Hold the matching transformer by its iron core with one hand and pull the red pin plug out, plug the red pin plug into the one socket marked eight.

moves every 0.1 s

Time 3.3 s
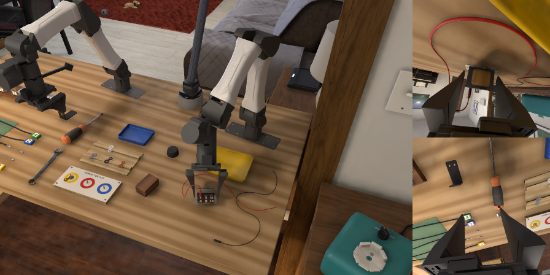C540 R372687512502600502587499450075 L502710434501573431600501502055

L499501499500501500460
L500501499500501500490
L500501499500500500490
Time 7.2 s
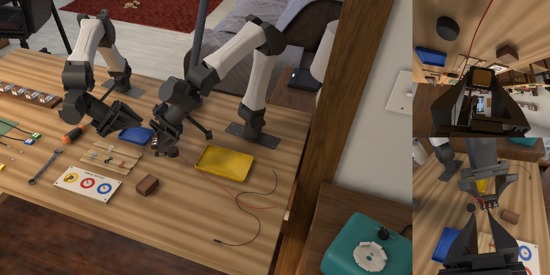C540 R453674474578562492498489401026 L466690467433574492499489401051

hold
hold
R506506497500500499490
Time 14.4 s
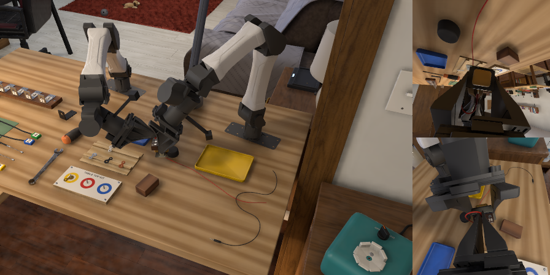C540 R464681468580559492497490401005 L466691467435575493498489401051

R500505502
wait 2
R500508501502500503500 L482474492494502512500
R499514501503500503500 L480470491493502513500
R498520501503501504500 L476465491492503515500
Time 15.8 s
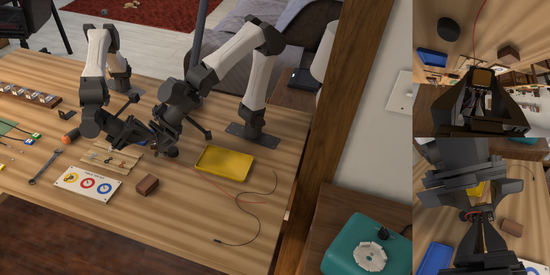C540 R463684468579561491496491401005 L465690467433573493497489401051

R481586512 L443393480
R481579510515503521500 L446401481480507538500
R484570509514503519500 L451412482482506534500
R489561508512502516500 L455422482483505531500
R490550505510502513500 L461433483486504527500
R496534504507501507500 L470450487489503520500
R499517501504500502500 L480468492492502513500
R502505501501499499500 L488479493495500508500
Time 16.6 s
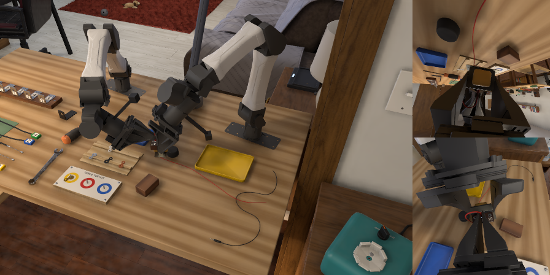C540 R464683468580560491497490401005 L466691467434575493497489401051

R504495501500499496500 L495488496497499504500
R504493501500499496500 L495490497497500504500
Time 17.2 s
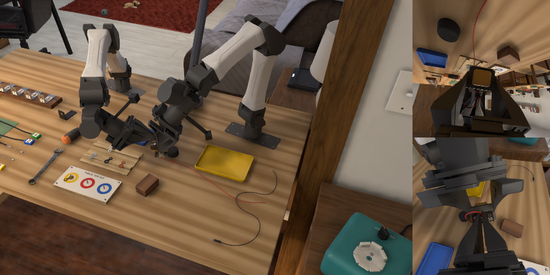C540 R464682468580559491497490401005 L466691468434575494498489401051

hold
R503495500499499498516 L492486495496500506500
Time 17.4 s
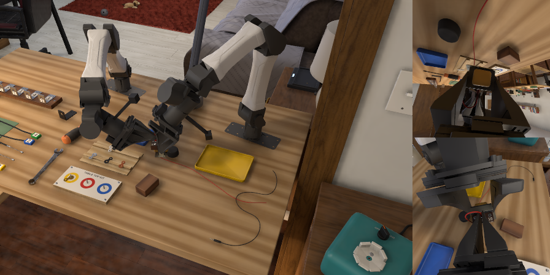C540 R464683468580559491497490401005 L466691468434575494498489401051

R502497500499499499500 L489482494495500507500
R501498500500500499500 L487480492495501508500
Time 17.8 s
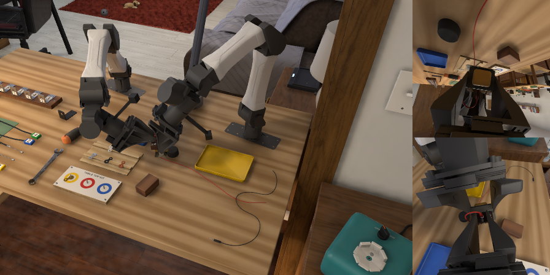C540 R463682468580559491496490401021 L466691467434575493498489401051

R485492503499499502500 L486478492494500509500
R471488503496498504500 L489479490495497508500
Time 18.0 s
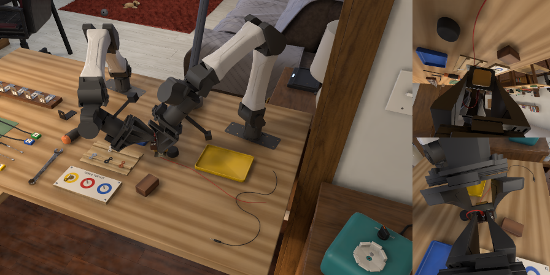C540 R461682469580560492497490401021 L465691468434575493498489401051

R459487504492497507500 L493480485495493508500
R454491507489496511500 L496480482496488508500
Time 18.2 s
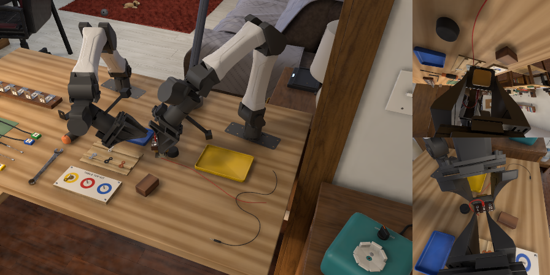C540 R453680469577563490500485401021 L466691466435575490502489401051

R454497510488495513500 L499480477496484508500
R456501512488493515500 L501480475496481508500
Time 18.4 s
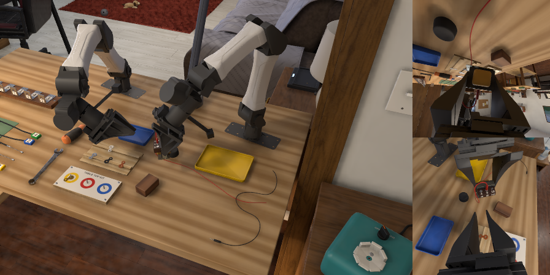C540 R444680471572569488505478403021 L469691464436575484513490401051

R460502512489492515500 L501479475496481508500
R467502510491493512500 L501479475497481508500
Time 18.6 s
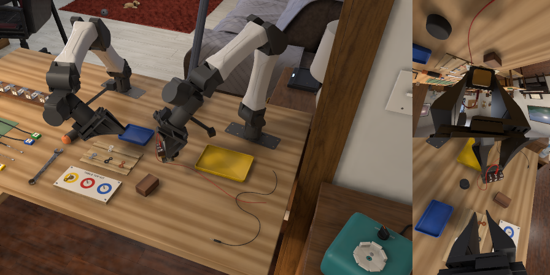C540 R436681473565575486513472405021 L471690461439576476526491404051

R476501509493495509500 L502480474496481509500
R486500505496497505500 L503479474496481509500
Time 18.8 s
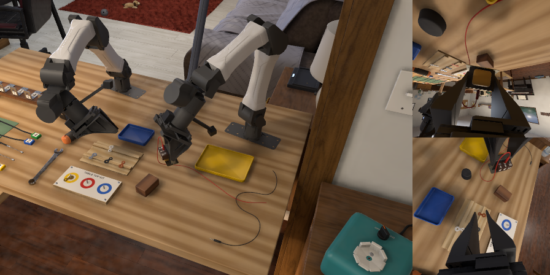C540 R431682475561578485518468407021 L474691457443576469539492408051

R494499503 L503479474495481508500
L503480474495480508500
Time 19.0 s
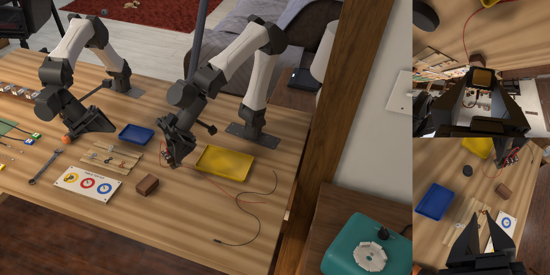C540 R430682476560579485520468407021 L477691454448577463551493414051

R498498501499500501500 L502479474495480509500
L503479474495480509500
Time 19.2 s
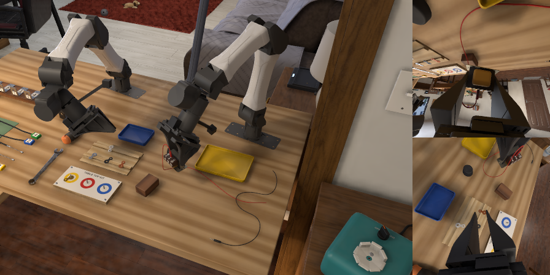C540 R430682475560579485520467408021 L480691451453577457562494422051

R499498501 L504480473494480508500
L504480473494481508500
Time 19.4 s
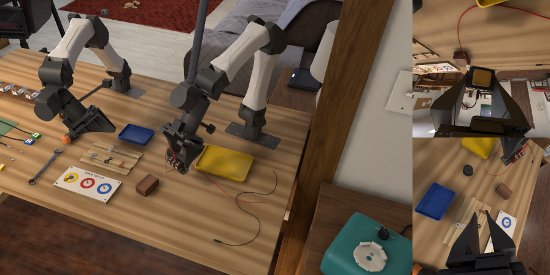C540 R430682476560579485520467408021 L483691449459577451572495431051

L504481473494480508500
L504482472493480508500
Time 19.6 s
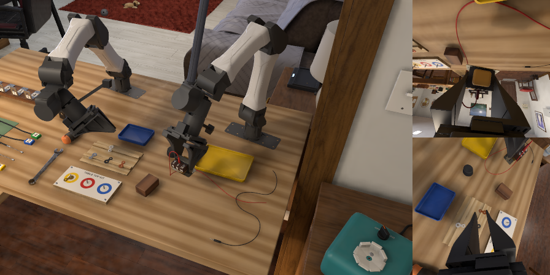C540 R430682476560579485520467408021 L485691446464577446580496441051

L504484472493480508500
L505485471492480508500
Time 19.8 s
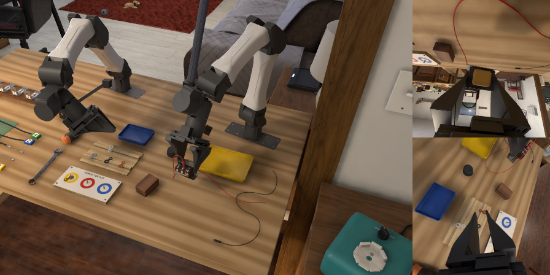C540 R430682476560579485520468408021 L488692443471576442588497452051

L506486471492479508500
L507488471491479508500
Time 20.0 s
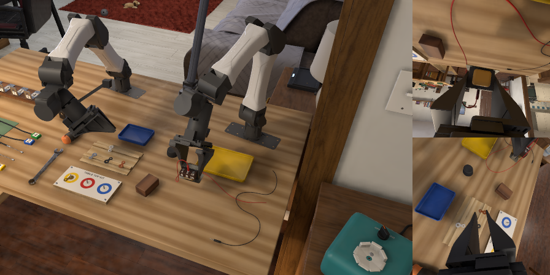C540 R430682476560579485520468408021 L491692440478576438593497464051

L507492472491480508500
L508498472491480508500
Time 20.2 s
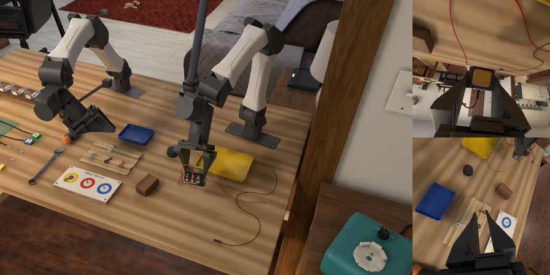C540 R430682476560579485520468408021 L494694437485574435597499477051

L508504474491480507500
L508510477491483506500
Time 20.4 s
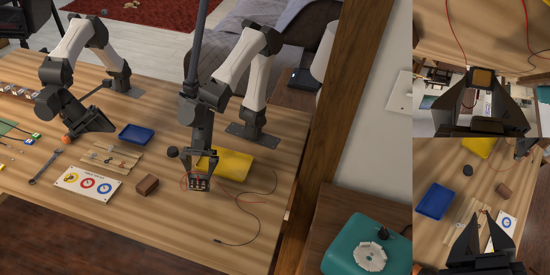C540 R430682476560579485520468408021 L497698434493573432599500490051

L506514481491487506500
L503512484492491505500
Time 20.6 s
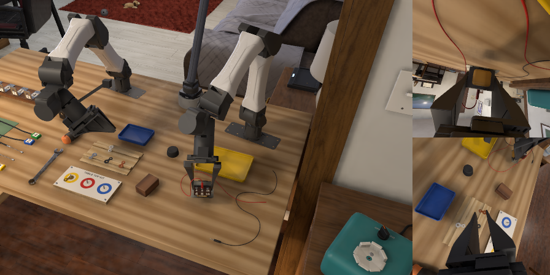C540 R430682476560579485520468408021 L500704433498573431600501498051

L499507487
L497502489494498503500
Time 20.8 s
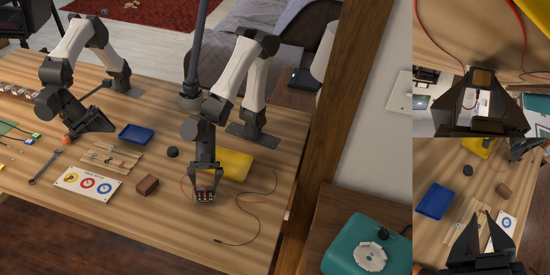C540 R430682476560579485520468408021 L501708433500573432600501501051

L497500492496499502500
L498499494497499502500
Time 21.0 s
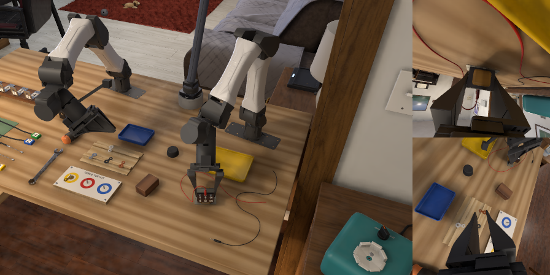C540 R430682476560579485520468408021 L501710434500573432600500501051

L500503496498499501500
L500504497499499500500
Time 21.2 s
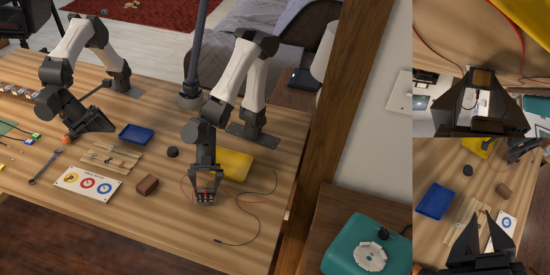C540 R430682476560579485520467408021 L501710434500573432600501501051

hold
hold
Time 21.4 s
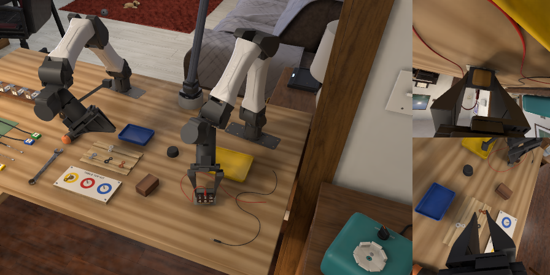C540 R430682476560579485520468408021 L501710434500573432600501501051

L501503498500499500519
hold
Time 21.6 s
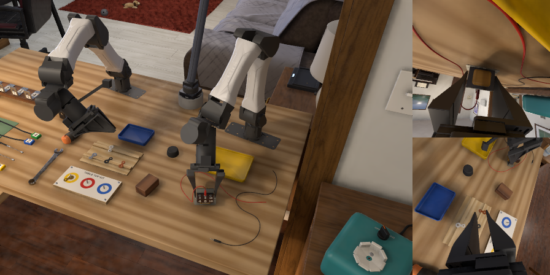C540 R430682476560579485520468408021 L501710434500573432600501501066

hold
hold
L500502499
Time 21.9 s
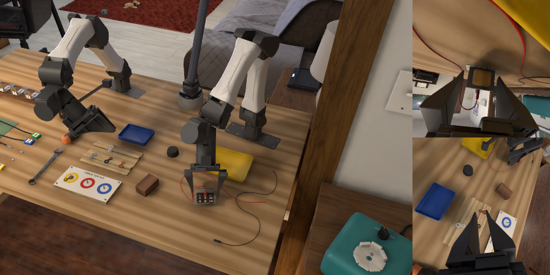C540 R430682476560579485520467408021 L501710434500573432600501501070

L500496504
L500488511
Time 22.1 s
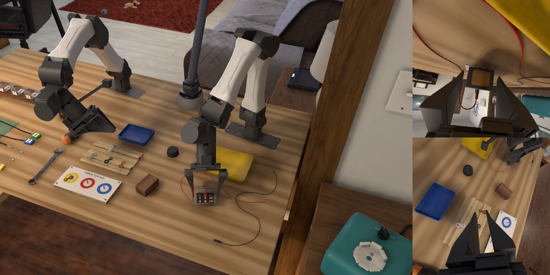C540 R430682476560579485520468408021 L501710435501573432600501501070

L499474519
L497463523
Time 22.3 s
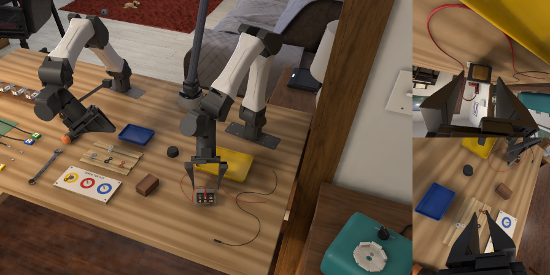C540 R430682476560579485520468408021 L501704439501574432600500501070

L499458524
L501459523
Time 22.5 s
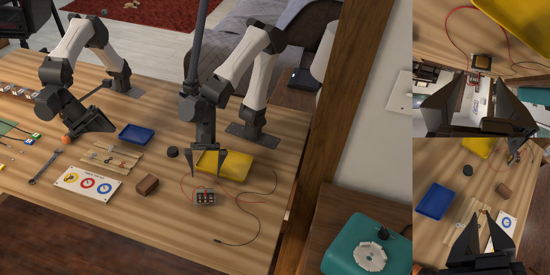C540 R430682476560579485520467408021 L501696444500573432600501501070

L503466519
L502474514
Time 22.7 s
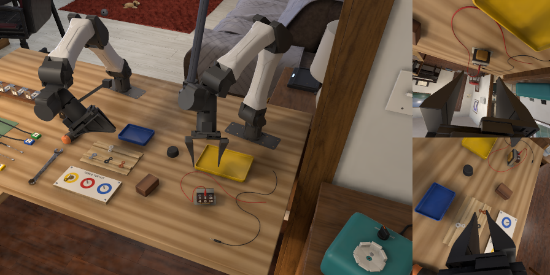C540 R430682476560579485520467408021 L501690448500573432600501501070

L502484508
hold
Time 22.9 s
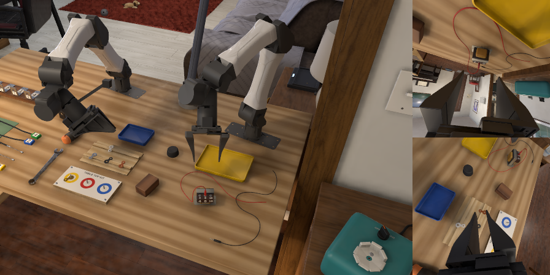C540 R430682476560579485520467408021 L501688449501574432600500501070

hold
hold
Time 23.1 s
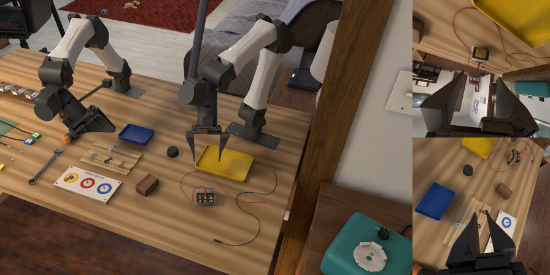C540 R430682476560579485520467408021 L502688449501574432600500501070

hold
hold
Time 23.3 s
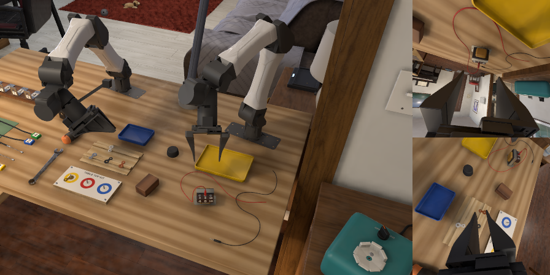C540 R430682476560579485520467408021 L502688449501574432600500501070

hold
hold
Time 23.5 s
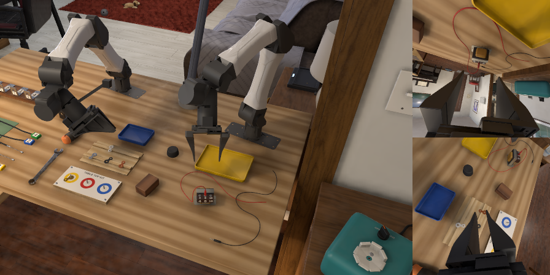C540 R430682476560579485520467408021 L502688449501574432600500501070

hold
hold
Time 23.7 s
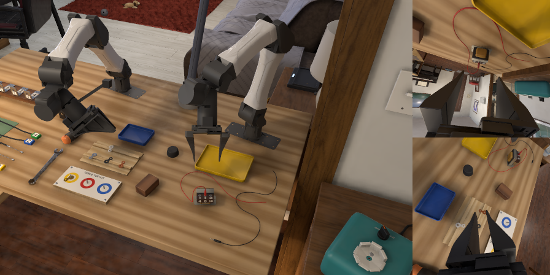C540 R430682476560579485520467408021 L502688449501574432600500501070

done
